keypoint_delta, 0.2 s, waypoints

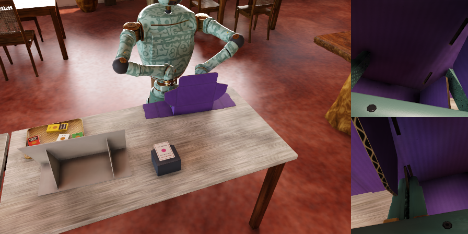R -13 975 1312, 12 89 -44, 97 -1 24, 3. L 185 1003 1367, 9 95 -29, 95 0 30, 109. Base. Camera 1020, 1 63 77, 100 -1 0

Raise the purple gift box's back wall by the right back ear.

R500510500494501503503501505 L500504499506499502499499496 B500500500
